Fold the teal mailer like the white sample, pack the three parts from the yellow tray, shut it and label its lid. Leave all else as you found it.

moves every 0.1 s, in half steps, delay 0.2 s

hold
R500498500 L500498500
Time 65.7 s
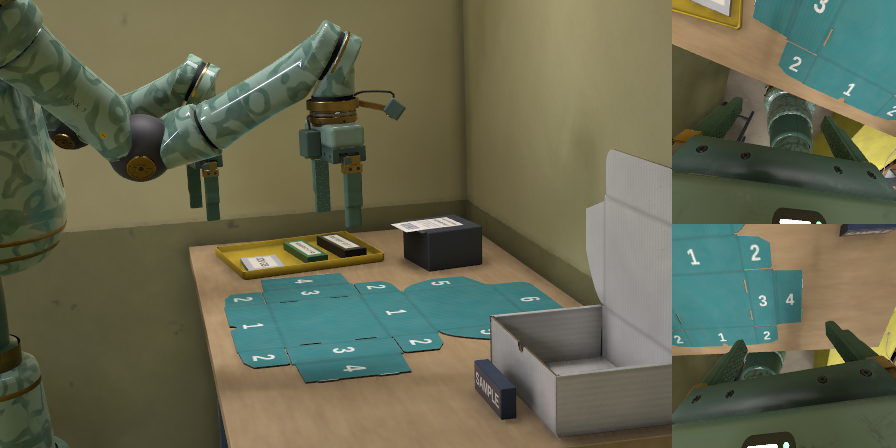C513 R496591623500600499535499406110e430564628 L439604709500600500535500406110e378568744

Re501500509 Le503502505
R498500499 L498500499
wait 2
E505499
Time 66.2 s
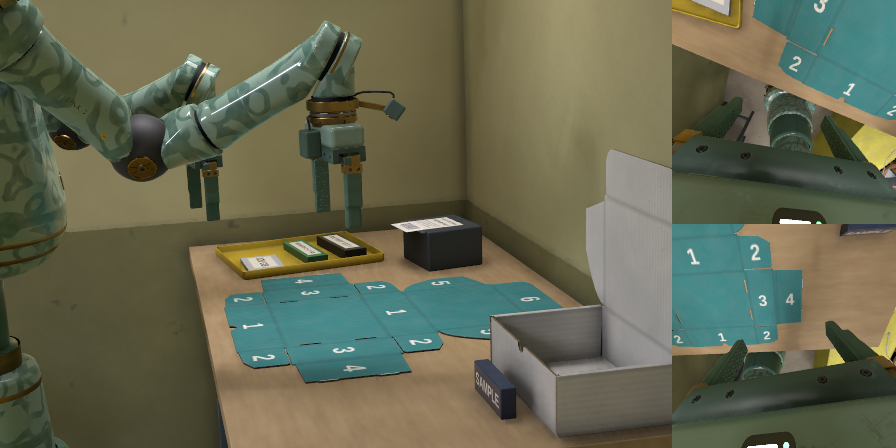C513 R496591623500600499535500406110e430564629 L439604709500600500535500406110e378568745

E525495
E553490
E574486
E574486
E553490
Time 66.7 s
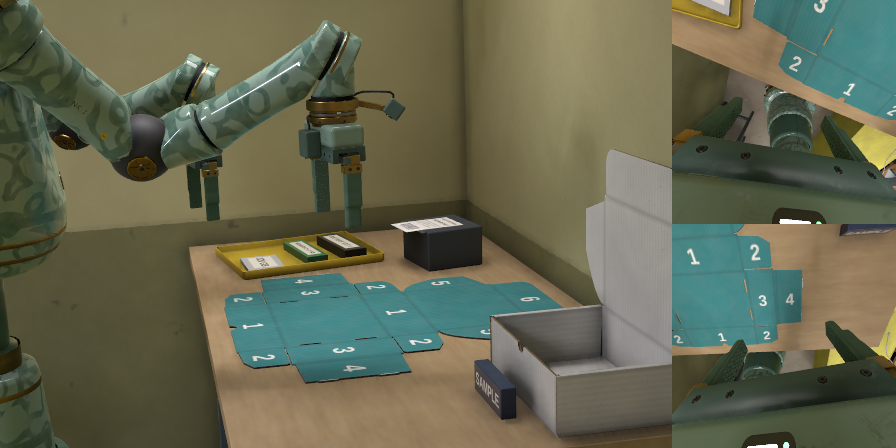C513 R496591623500600499535499406110e430564629 L439604709500600500535500406110e378568745

hold
hold
hold
hold
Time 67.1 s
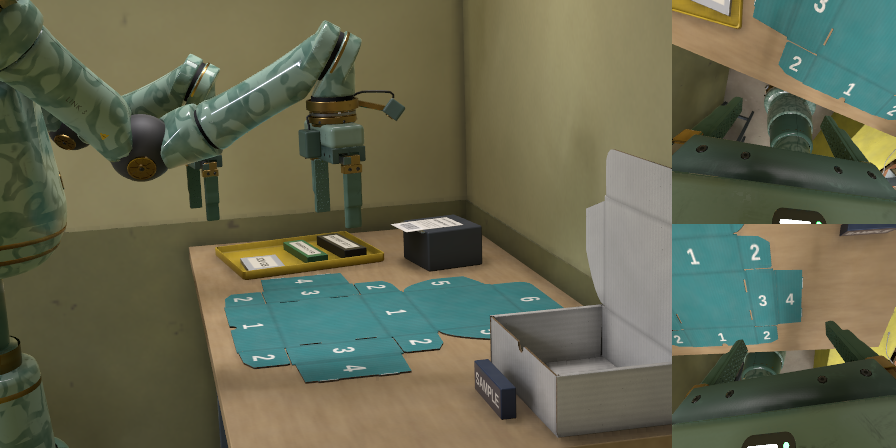C513 R496591623500600499535499406110e430564629 L439604709500600500535500406110e378568745

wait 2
R500500500 L500500500
R500508500e501508508 L500508500e514480534
R500524500e500524513 L500524500e526464561
R499542502e500540510 L499540502e529468563
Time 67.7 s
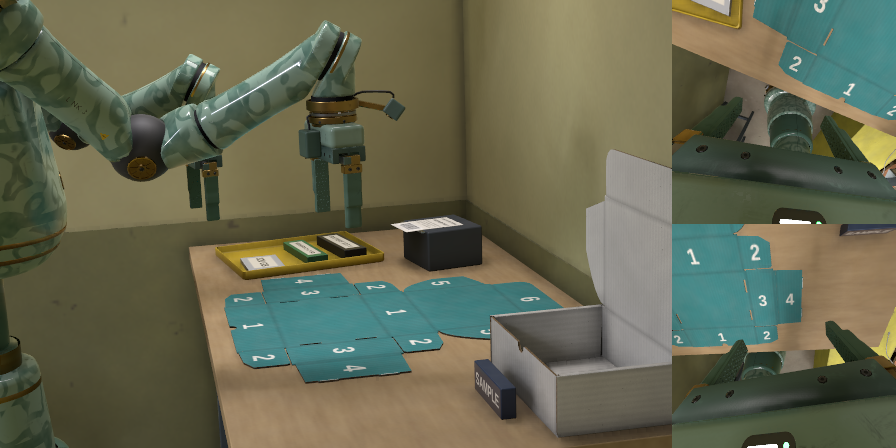C513 R496591623500600499535499406110e430564629 L439604709500600500535500406110e378568745

R499552502e500548503 L499550502e526480548
R500554500e498552499 L500554500e523490536
R500550500e502546501 L500546500e521496529
R500542500499500502500e504540508 L499534502e522496524
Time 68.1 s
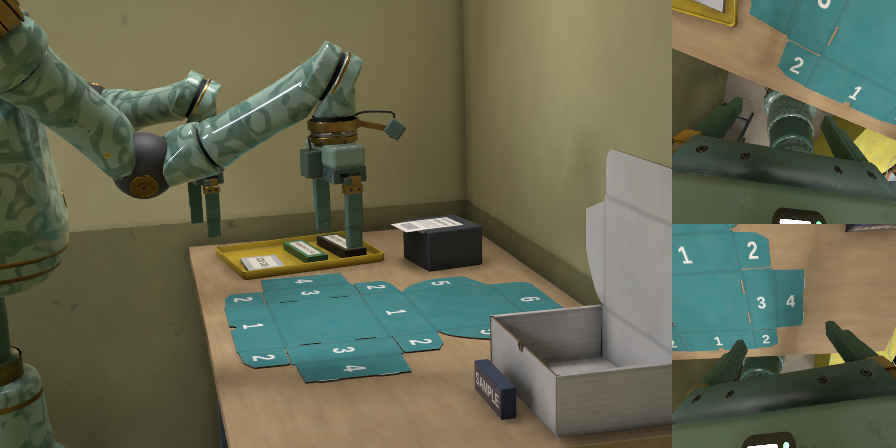C513 R496599623500600499535499406110e430572631 L439612709500600500535500406110e384562756

R500526500e507526518 L499518502e520488523
Le515484514
L498498499
hold
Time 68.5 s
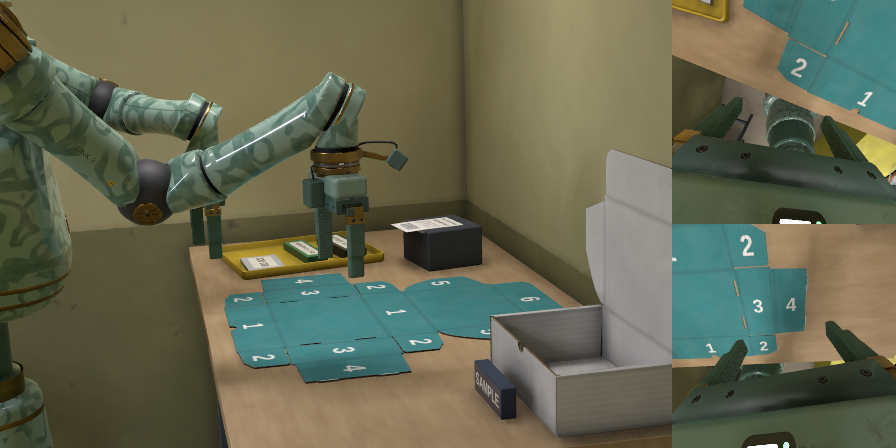C513 R496608623499600499535499406110e431580632 L439620709500600500535500406110e388561761

hold
hold
hold
R498500499498498499500
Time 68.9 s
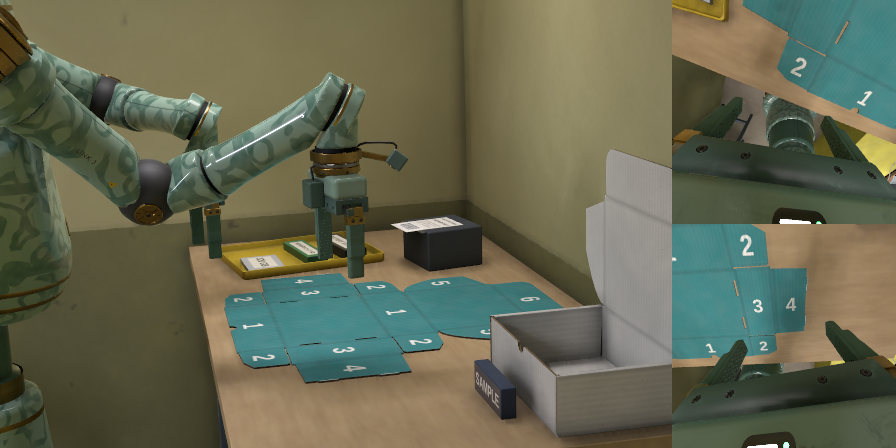C513 R496608623499600499535499406110e431580633 L439620709500600500535500406110e389560762

R501498498496496499500
R504496498491492498500
R506496499487490497500
R506496499482486497500e496504499
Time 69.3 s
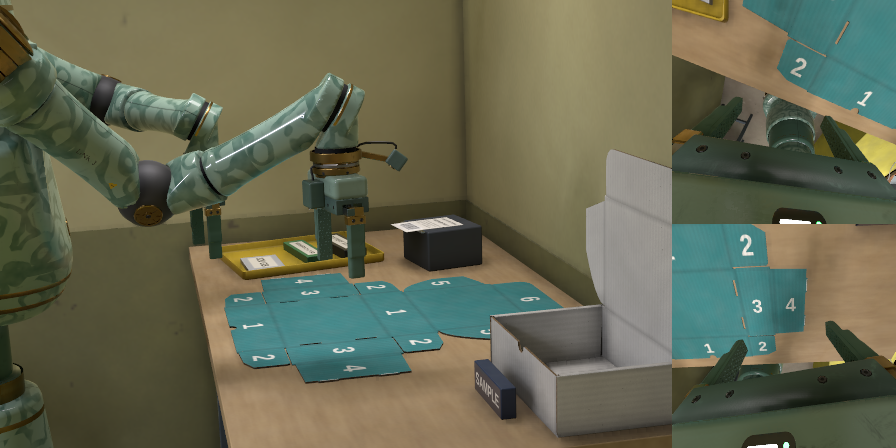C513 R496608623500600497537498407110e431580632 L439620709500600500535500406110e389560762

R508494499479484494500
R513490500475480493500
R516488502471476492500e495506496
R519486508467472490500e493506499
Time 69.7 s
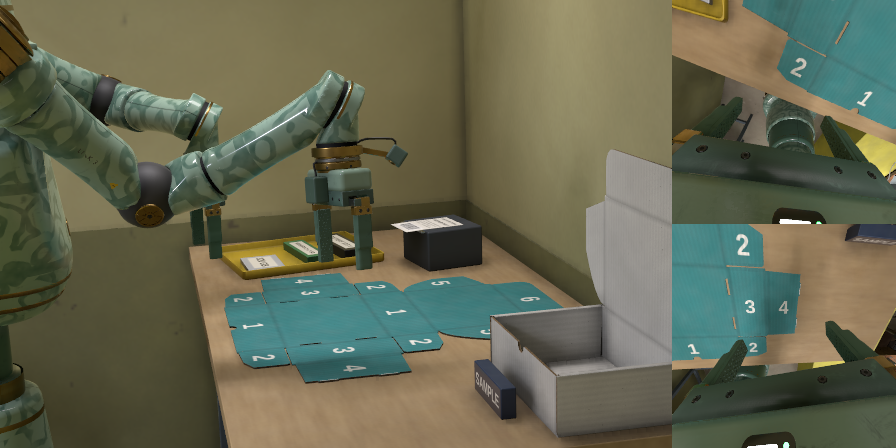C513 R498607623503599485545485412110e430581632 L439620709500600500535500406110e389560762

R521484512464470487500e491510495
R525482514461468485500e491512493
R527478514456464481500e489514489
R532472479440468479500e490526470
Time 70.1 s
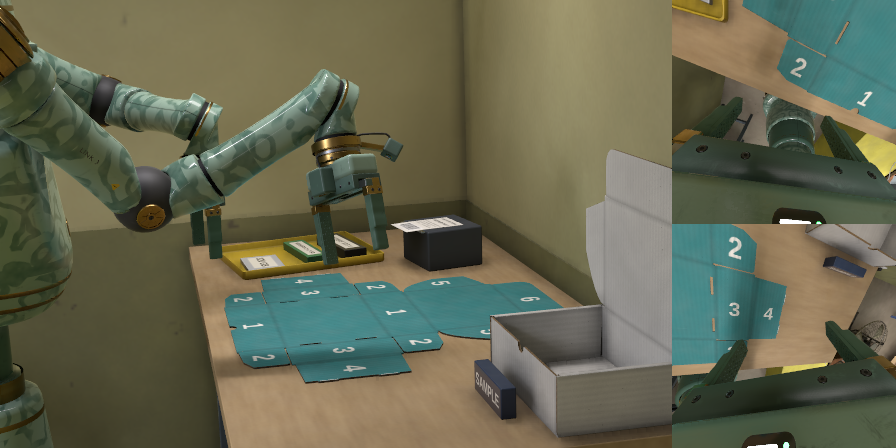C513 R502604624515592464559462429110e429582631 L439620709500600500535500406110e389560762

R529460411413478478500e492542438
R521440362393490475500e491552410
R509416365381492474500e488552392
R493398401373490475500e482546383
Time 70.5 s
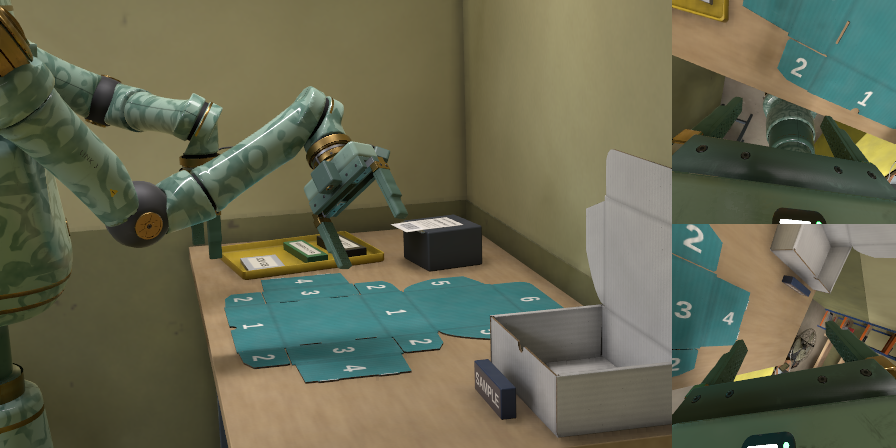C513 R509598618538564433563429468110e427588624 L439620710500600500535500406110e389560762

R487386457366482477500
R503380532374468483500
R522384596386458493500
R527400638396456500500
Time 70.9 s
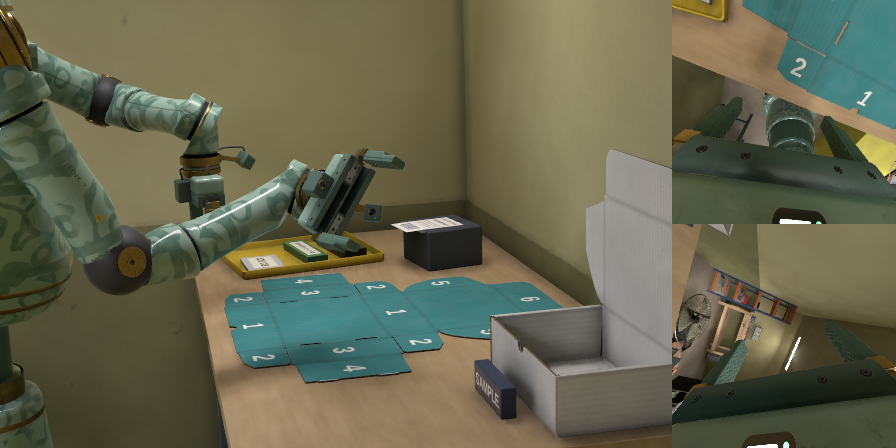C513 R509578598551481416548425546110e424597601 L439620709500600500535500406110e389560762

R517428657399456503500
R497462667399458503500
R477500670396460500500
R462534663394460496500
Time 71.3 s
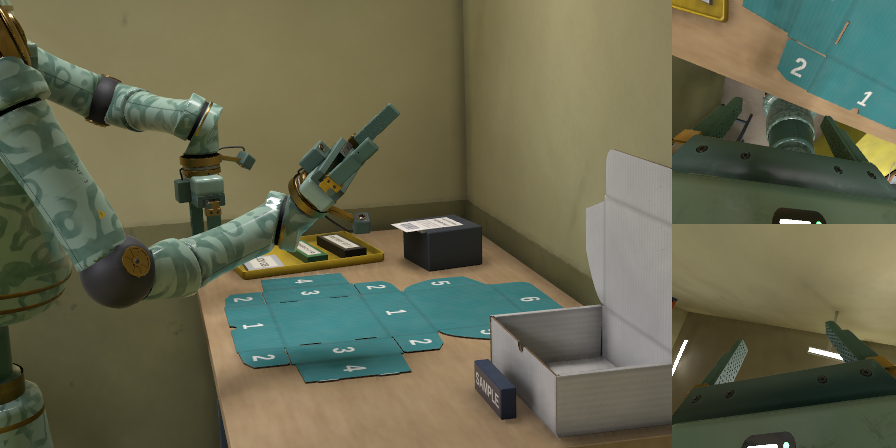C513 R513559625570434473522483596110e429595584 L439620709500600500535500406110e389560762

R454552641399462493500
R452552620409466490500e521470453
R453552600416468488500e520474465
R455558581421470487500e520474470
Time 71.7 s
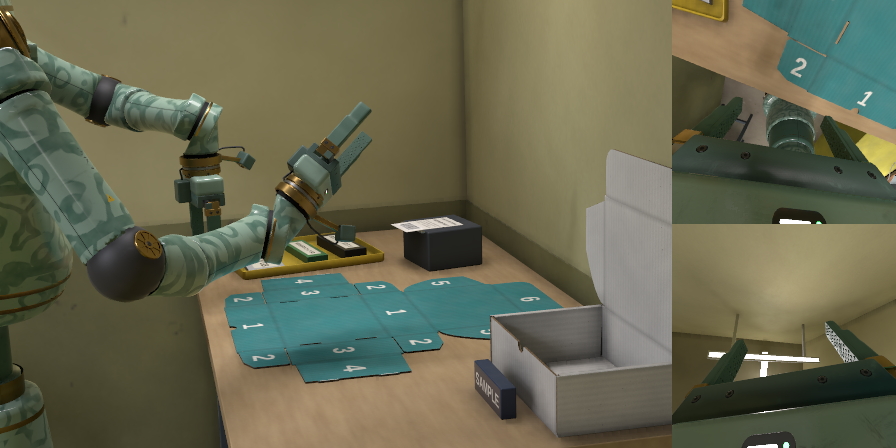C513 R506565658566439543495554584110e434590572 L439620709500600500535500406110e389560762

R461566566426472494500e523474477
R471564554433474501500e523476487
R475562542439474506500e524478496
R474562530443474509500e523478500
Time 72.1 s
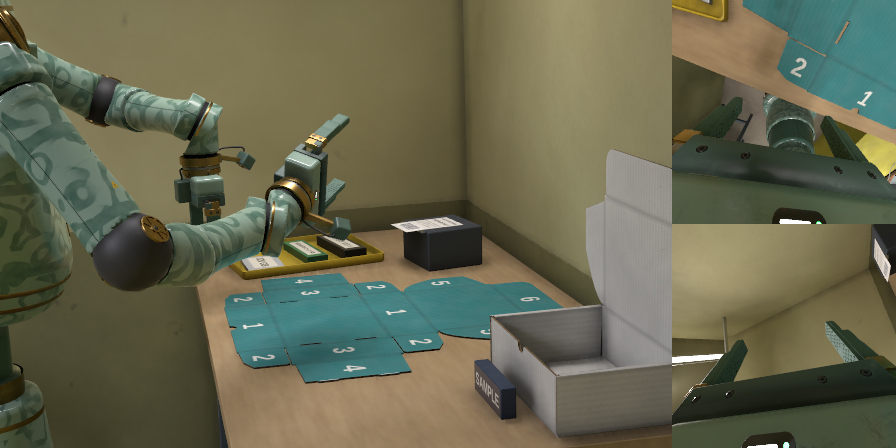C513 R497578676549472583486591539110e438585566 L439620709500600500535500406110e389560762

R468562518444474507500e520480500
R466562504444474507500e520480500
R461562492444472507500e521480499
R462558481445474506500e520480500
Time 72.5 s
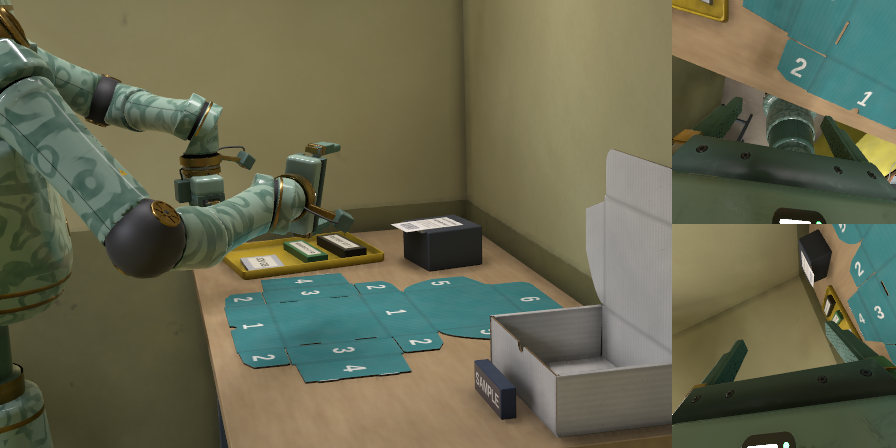C513 R491593683532513594478597494110e442581566 L439620709500600500535500406110e389560762

R462554471446474504500e517482501
R462548461448474502500e517482501
R467542451450474499500e517482501
R470536447453474499500e514482501
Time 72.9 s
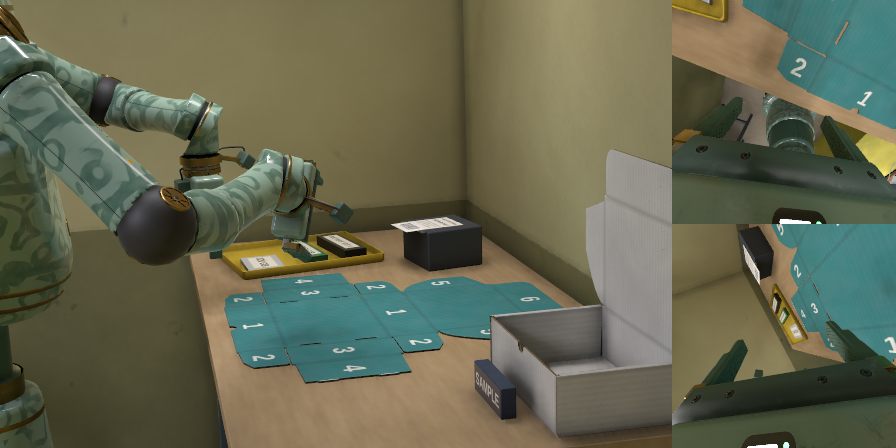C513 R483605679513550586479586453110e445577566 L439620709500600500535500406110e389560762

R474528442453474499500e516484502
R479522438456474498500e513484503
R486518436458476495500e513486503
R491510437461478495500e512486501
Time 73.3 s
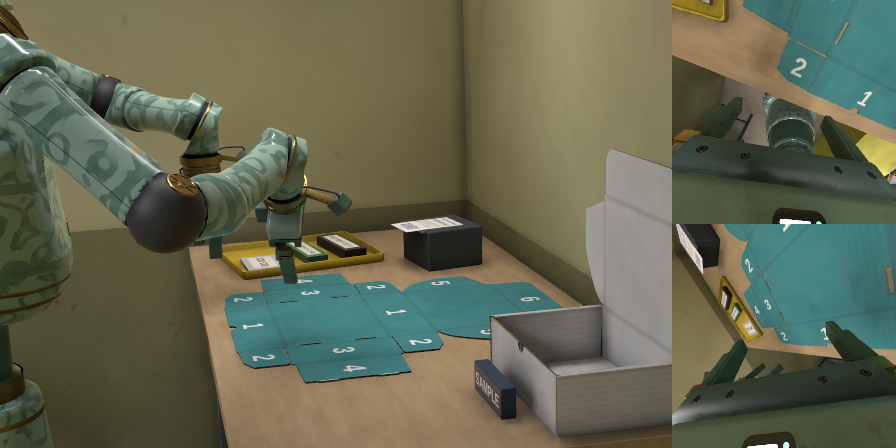C513 R476613668499576564492564424110e448574566 L439620709500600500535500406110e389560762

R495506438464478495500e512486501
R498502440466478494500e510486503
R500498444468480493500e510488503
R504496450471482492500e509490502
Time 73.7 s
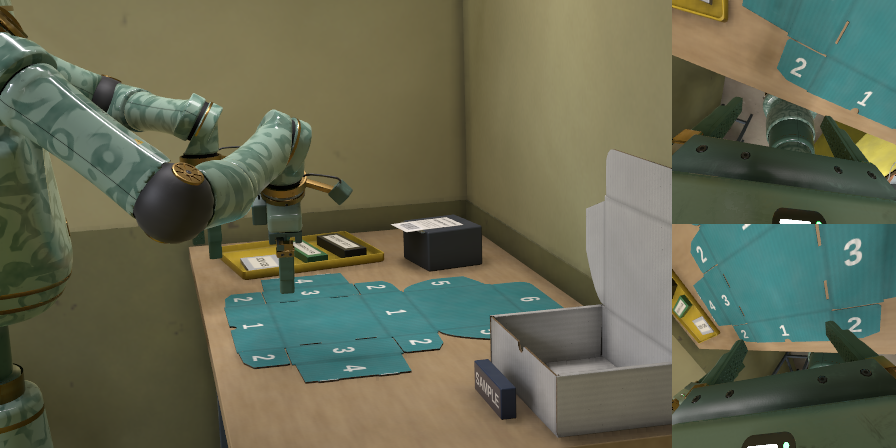C513 R474615654493592540508540409110e451571565 L439620709500600500535500406110e389560762

R507494452475484493500e508490503
R509492456476484494500e506490502
R508490461479486494500e506492502
R507492468482488494500e506494502
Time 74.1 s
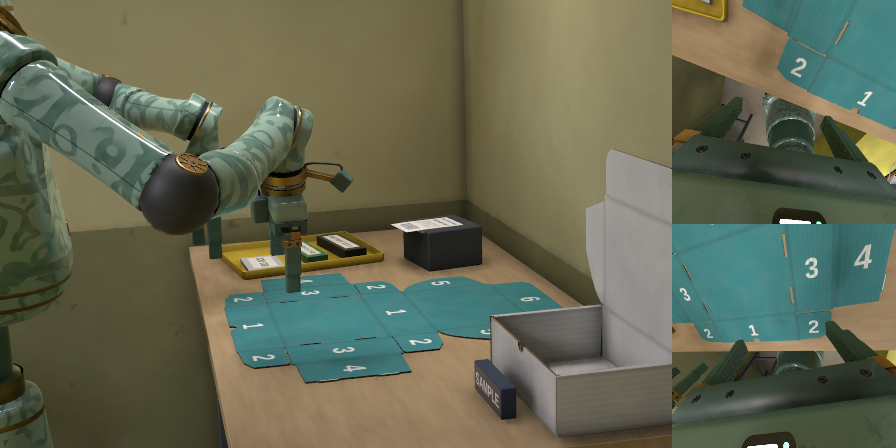C513 R475615643495598519523519405110e452569565 L439620709500600500535500406110e389560762

R508492473485490496500e506494502
R507492478488492496500e504494501
R505494484491494495500e502496501
R503496490494496498500e502498501
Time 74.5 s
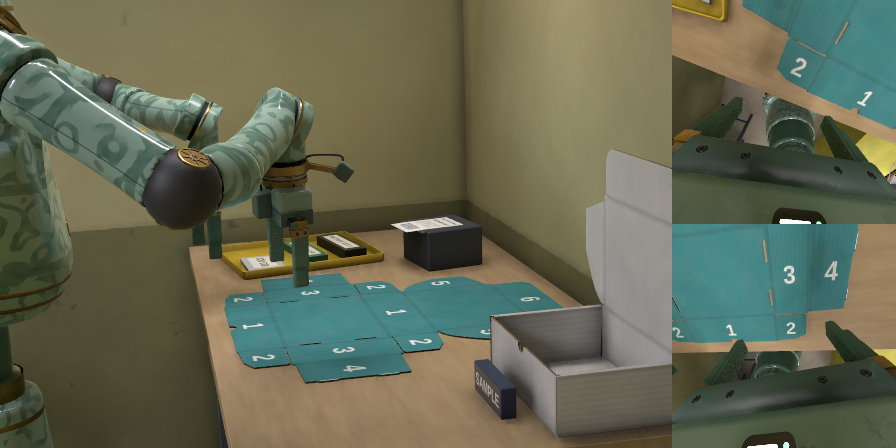C513 R477613636497600505533506406110e453567565 L439620709500600500535500406110e389560762

R502496494496498499500
R500498497
hold
hold
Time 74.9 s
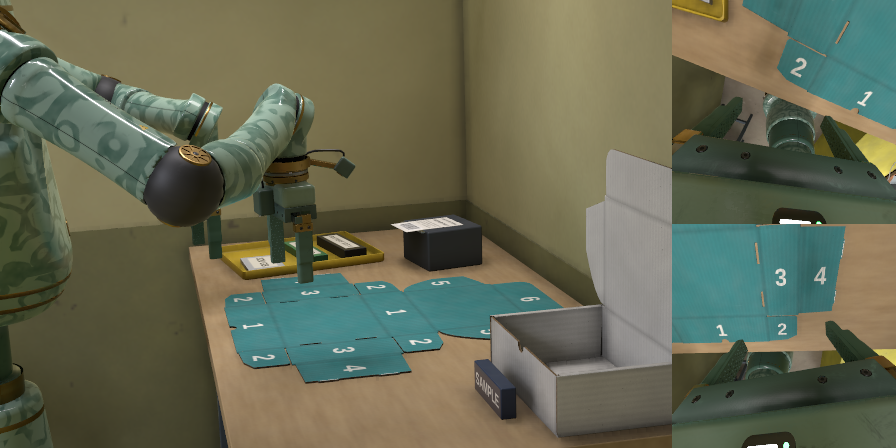C513 R478612633499600500536500407110e454566565 L439620709500600500535500406110e389560762

hold
B501501499
B505502496
B510504491
B514506487
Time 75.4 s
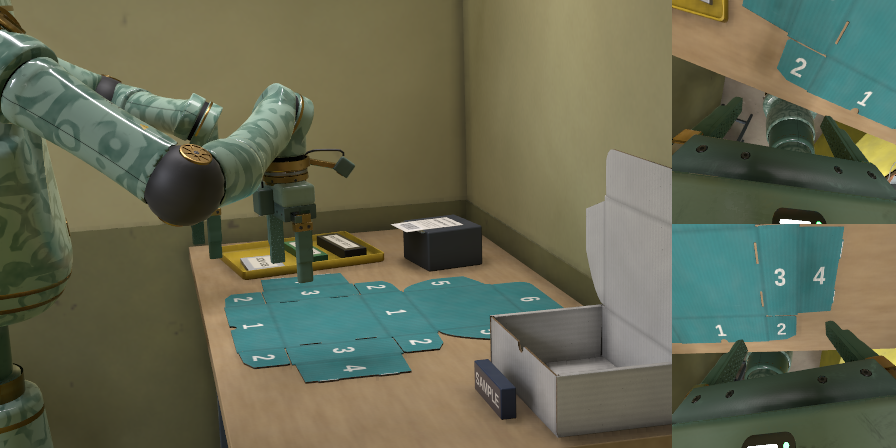C513 R478612633499600500536500407110e454566565 L439620709500600500535500406110e389560762

B519508483
B523510480
B525511477
B526511476
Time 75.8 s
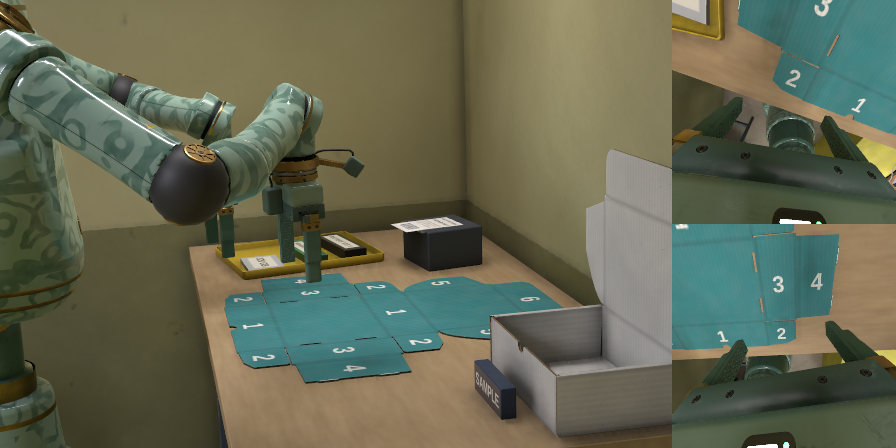C513 R482612633499600500532500405110e455566566 L446620711500600500532500405110e398560765

B526512476
B525511478
B523510479
B521509481
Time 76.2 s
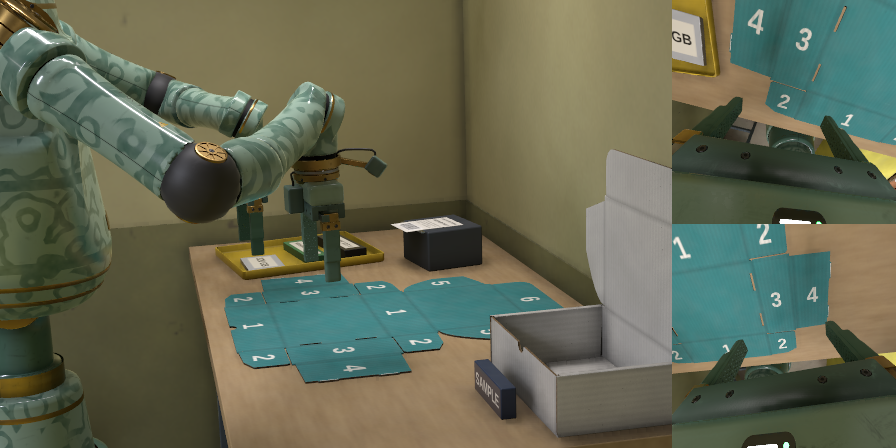C513 R490612633499600500526500403110e458566568 L459620713500600500525500403110e415560771

B517508485
B512505489
B507503494
hold
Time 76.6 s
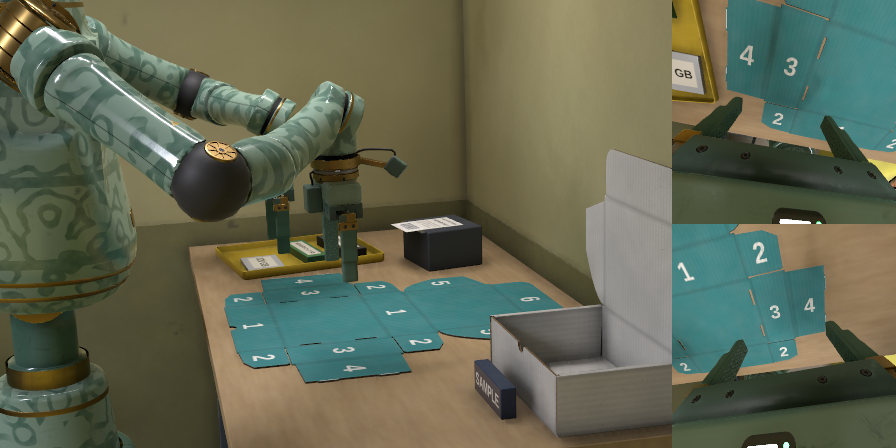C513 R496612632499600500520500402110e461566570 L470620714500600500520500402110e429560774

hold
hold
hold
hold
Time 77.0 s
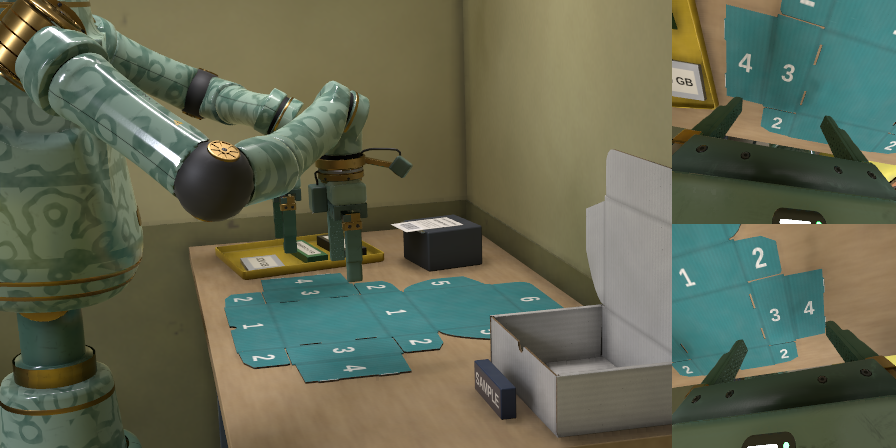C513 R497612632499600500519500402110e462566570 L472620714500600500519500402110e431560775

R499534497500500500460 L510520512500500500460
R497568496500500500460 L518542521500500500460
R496584495499500502460 L523552526500500500460
R497582496500502500460 L524552527500502500460
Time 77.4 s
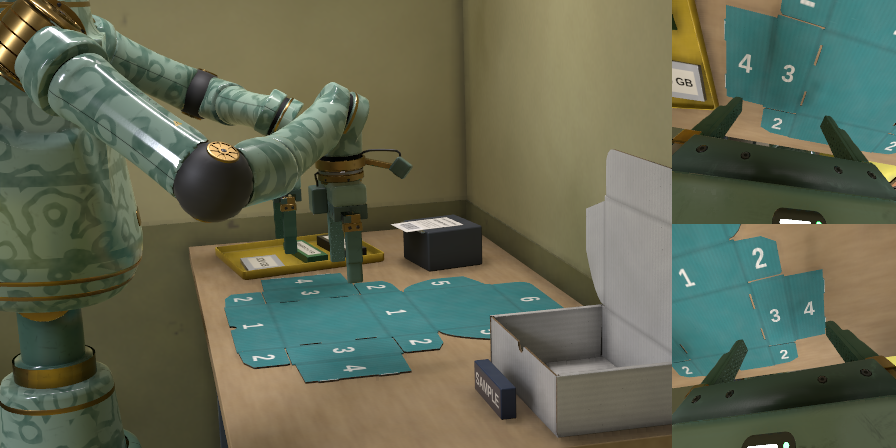C513 R497614632499600500519500402101e461568570 L473621715500600500519500402101e431561775

R496580495500502500460 L524550527500502500460
R496578495500500500463 L521550525500500500467
R497562496 L512544516
R501544498e483522511 L504538505
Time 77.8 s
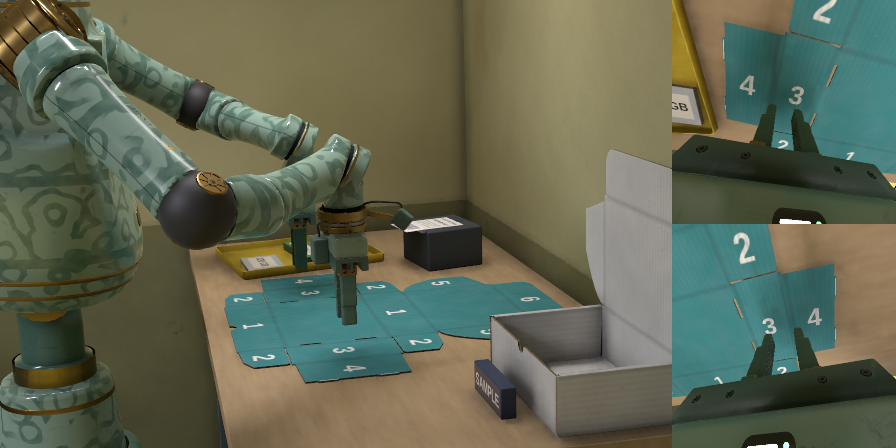C513 R496632631498600500518500402028e455576572 L478633721499600500518500402023e429566773

R500530500 L500530500
R498522499 L500520500
R503510495 L503510495
R506508489 L506504489
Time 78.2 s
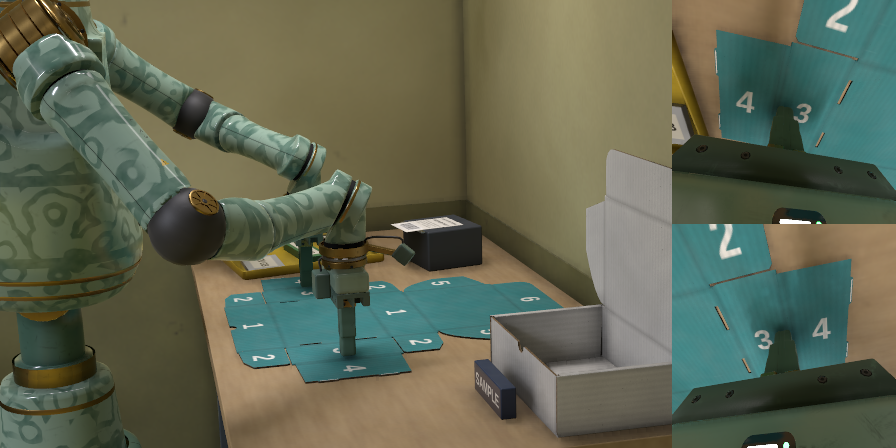C513 R496643631498600500519500402000e452581575 L480641723499600500518500402000e428569771

R508508484 L508504484
R508508484 L508502484
R504496488 L504492488
R502484488 L502480501501500498500
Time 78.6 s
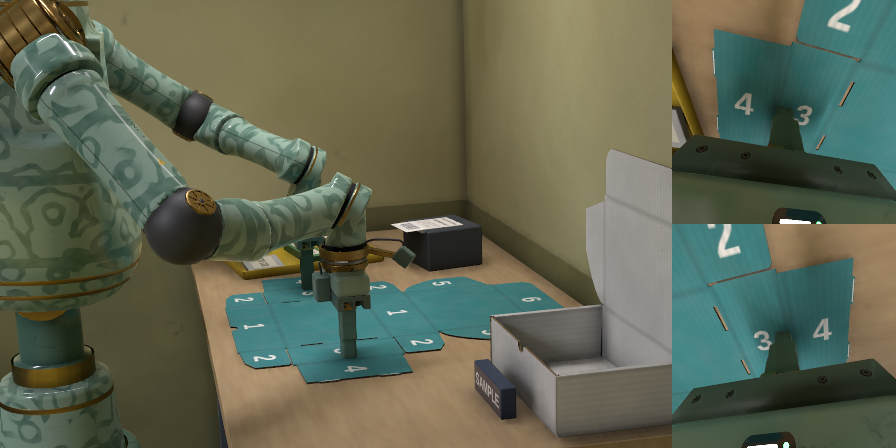C513 R497643630498600500519500402000e452580574 L480642722500600500518500402000e429570769

R507478465 L502474535508502489500
R511480436 L499478570516502479500
R513486421 L496484584519502476500
R514490417 L497488587518502478500
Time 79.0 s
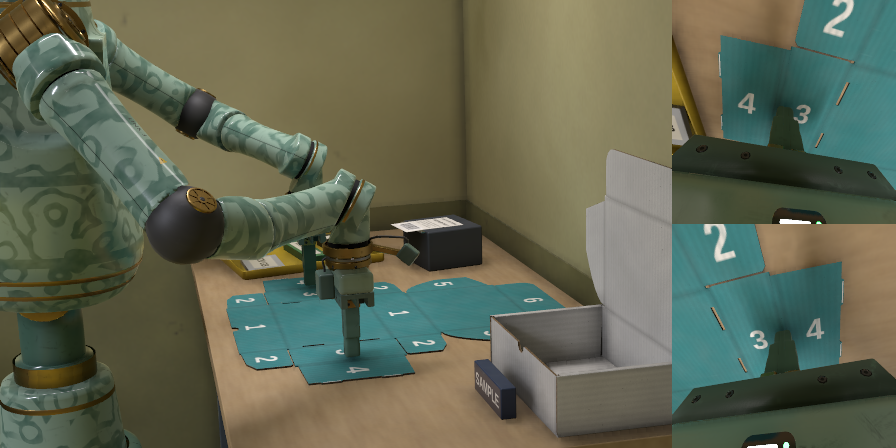C513 R498641625498600500519500402000e452579571 L482639723503600502518502402000e429568771

R515498415 L496494584516502483500
R513504423 L493502578510500490500
R508514450498500499500 L493514548506500494500
R503524481 L498522517
